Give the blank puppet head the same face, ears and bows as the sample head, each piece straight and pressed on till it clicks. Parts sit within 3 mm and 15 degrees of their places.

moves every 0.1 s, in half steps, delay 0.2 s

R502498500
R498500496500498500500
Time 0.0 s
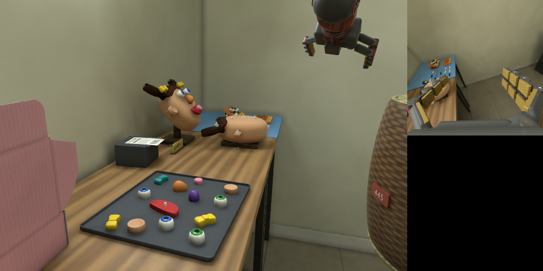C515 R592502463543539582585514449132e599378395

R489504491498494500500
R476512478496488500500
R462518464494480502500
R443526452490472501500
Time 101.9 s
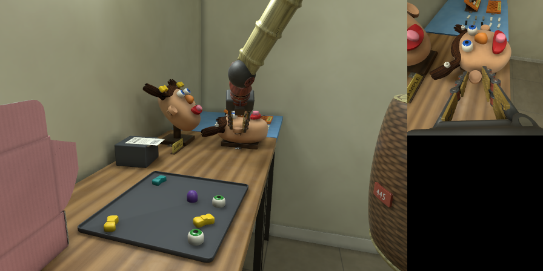C515 R531564522506572569600500491036e577434432

R504500494
R504492494
R502490494
hold
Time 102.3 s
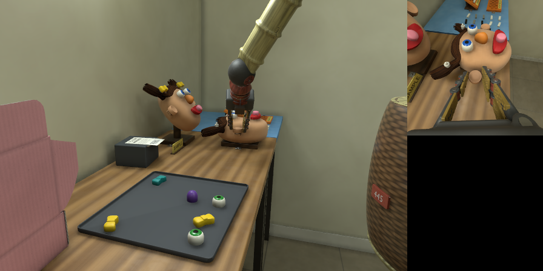C515 R531564522506574567600499492036e578433431

hold
R502492494500500500510
R502496494
hold
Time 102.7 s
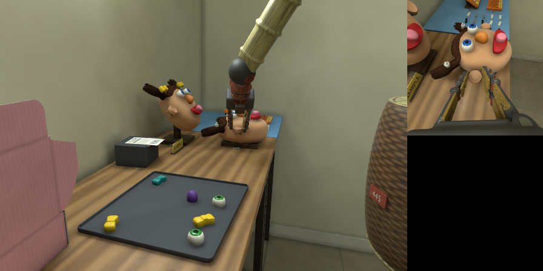C515 R531564522506575566600499492036e578432431

hold
hold
hold
hold
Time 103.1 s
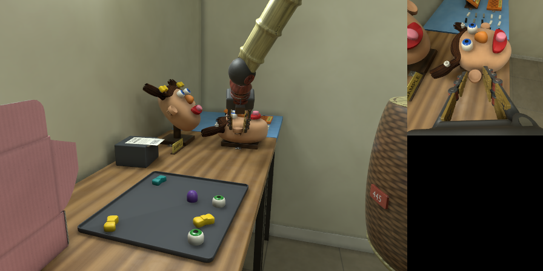C515 R531564522506575566600499492046e578432431

hold
hold
hold
R502482498
R500468494500498502500
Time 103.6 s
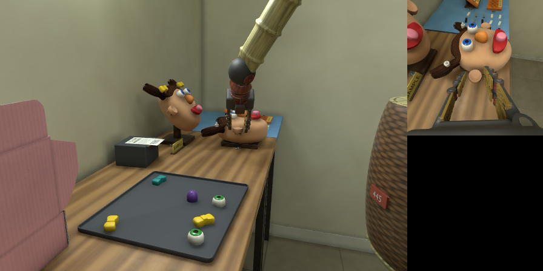C515 R531564522506575566600499492046e578432431

R486458475500496502500
R473460450498494500516
R455468421498490500500
R443480402498488500500
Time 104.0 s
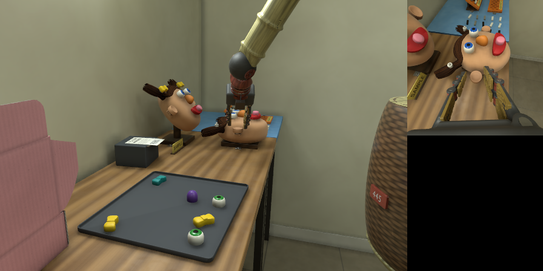C515 R530559520504575566600500493046e580428429

R441492390498486498500
R442496386498486498500
R450502383496486500500
R454504381496484500500
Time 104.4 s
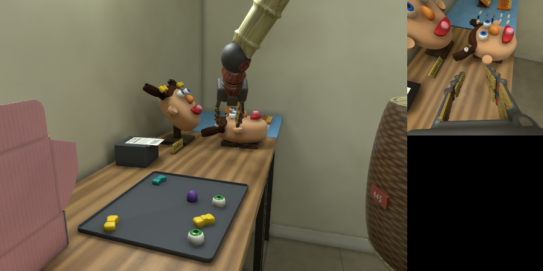C515 R517555497498576565600499503062e576422416

R458506381496484500500
R460506378496484500500
R466510376496484500500
R472512376496484500500
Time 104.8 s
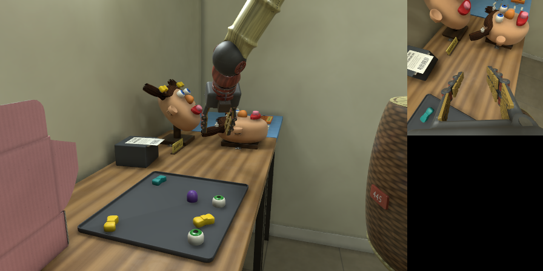C515 R507556472491577563599500514062e574420404

R478512375496484500500
R480514375496486500500
R484516375496486498500
R490518374494484498500
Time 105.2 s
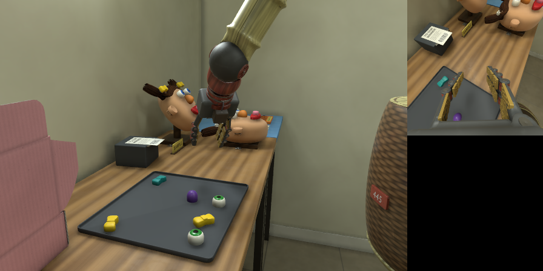C515 R501558446484578561597500526062e573420393

R496520374494484500500
R500522376496486500500
R504524381496486498500
R507528391496486498500
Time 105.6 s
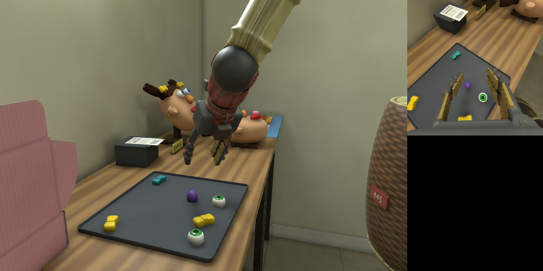C515 R499562422479579557594500535062e573420384

R508528411496488498500
R508528433496492500500
R505524458496496500500
R507520478
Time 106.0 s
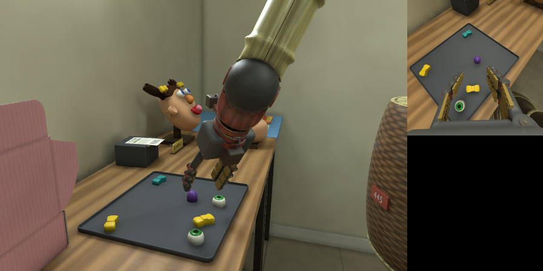C515 R500568399475580554590499543062e572423373

R503510492498498500500
hold
hold
hold
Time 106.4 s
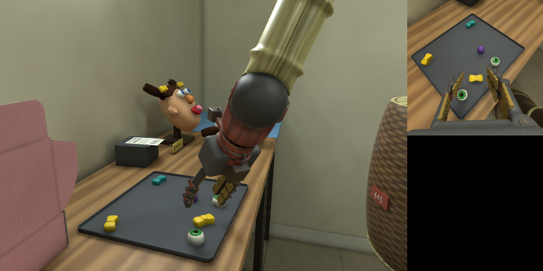C515 R501572392473581553589500546062e571426370

hold
hold
R502498504
R502498506
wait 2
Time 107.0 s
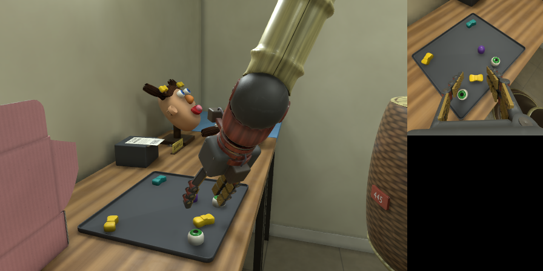C515 R501572392473581553589500546062e571426370

hold
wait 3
R502504504
R502514506
R502526506
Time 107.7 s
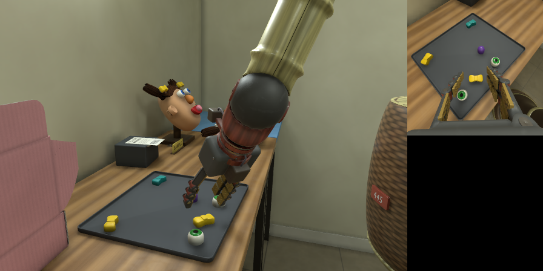C515 R501573393473581552589500546062e571426370

R502532504
R502532502
R502526502
R502516502
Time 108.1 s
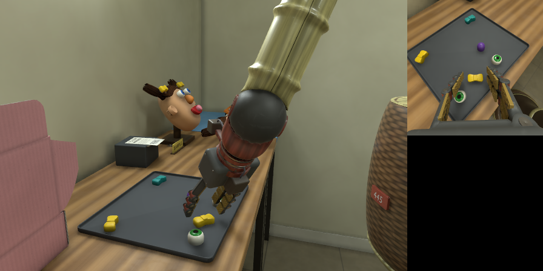C515 R501579393473581553589500546062e569430370

R502508502
R502502502
hold
hold
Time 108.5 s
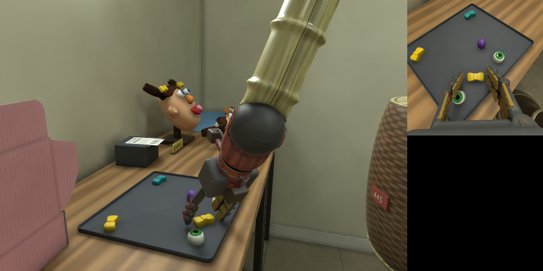C515 R501582393473581553589500546062e567434370

R504498502500500500472
R504496502
hold
hold
R502496502
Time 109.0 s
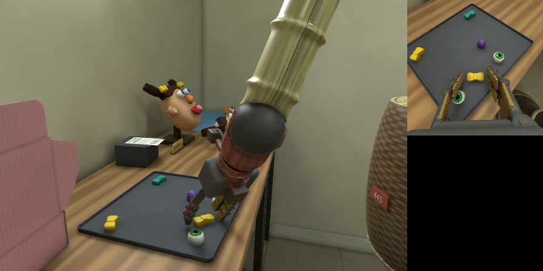C515 R501582393473581553589500546060e567434369

hold
hold
hold
hold
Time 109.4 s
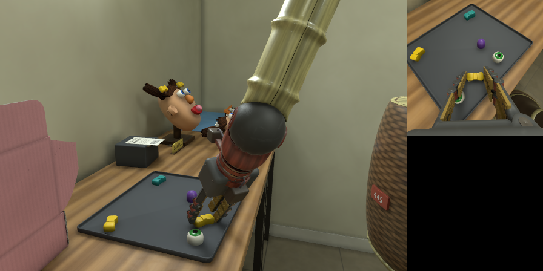C515 R501582393473581553589500546045e567434369

hold
R502482502
R502466506
R506450524498498500500
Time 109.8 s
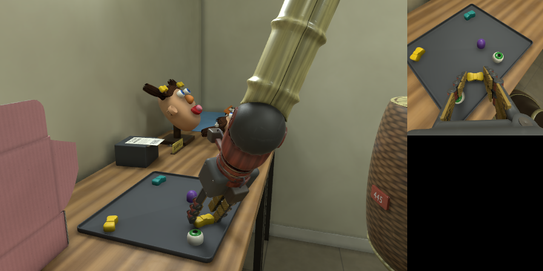C515 R501582393473581553589500546044e567434370

R509442551496494498500
R514440583494490496500
R517446607494488496500
R520454619496486496500
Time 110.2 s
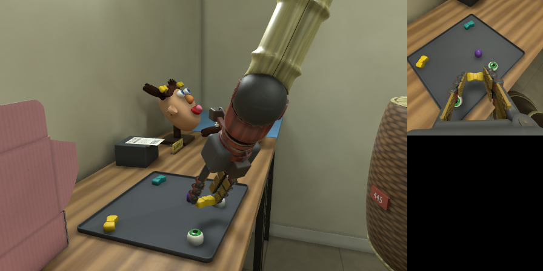C515 R502570403472582549587500550044e574422377

R520460621498486496500
R520464619498486496500
R522464621498486496500
R522466623498486496500
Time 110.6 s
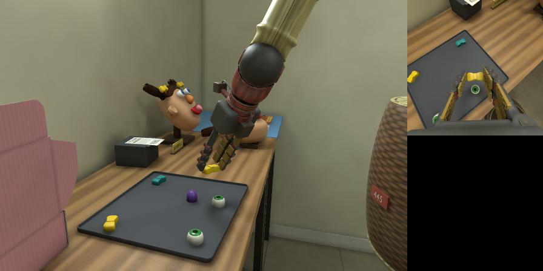C515 R506562429469585542581500559044e582414392

R522468623498486496500
R522470623500486498500
R522470623500486498500
R522472623500486498500
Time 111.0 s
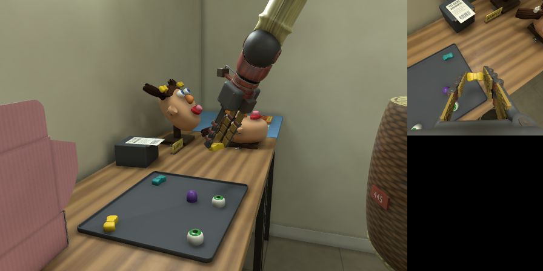C515 R509556455466587536573500568044e585408406

R520474621500486498500
R520476621502486500500
R520476619502486500500
R522476617502486500500
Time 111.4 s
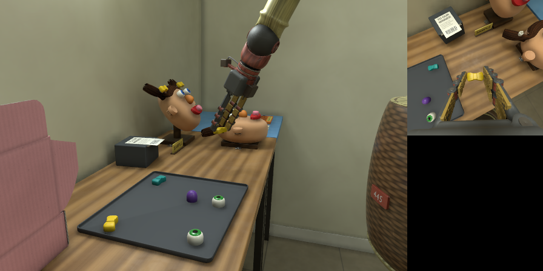C515 R513551482463588531565501576044e585404422

R522478615502486500500
R522480617502486502500
R522480619504486502500
R522482619504486504500
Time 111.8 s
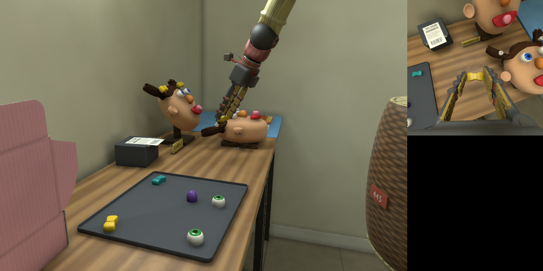C515 R516547505460587528557500582044e585402436

R522484621504486504500
R522486623504486504500
R522488623504486506500
R522494623504486506500
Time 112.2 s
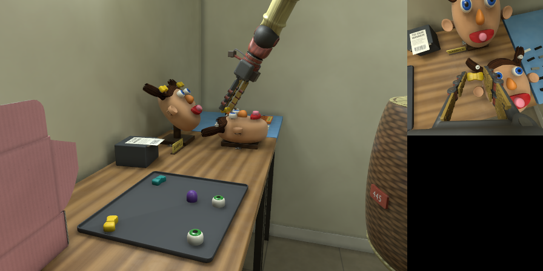C515 R520544535455586524547500589044e589408456

R520498621504486506500
R520504615505486508500
R519512607505488508500
R516522585505490508500
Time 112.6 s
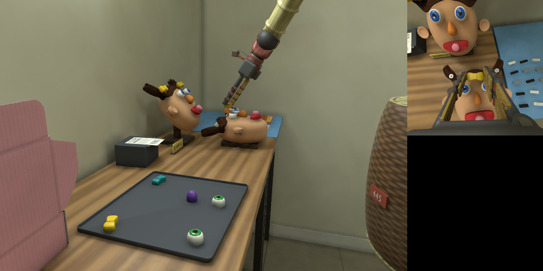C515 R524544558449584520537501593044e592418468

R510528561504494506500
R506530534504496504500
R501524512
R500510500
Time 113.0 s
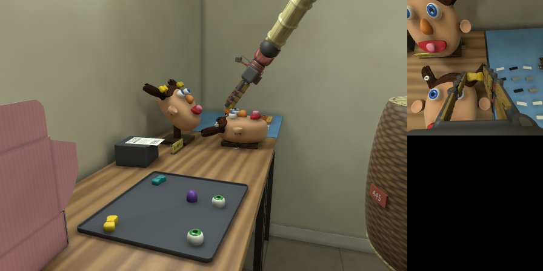C515 R526551576445582517530500595044e596434480

hold
hold
hold
hold
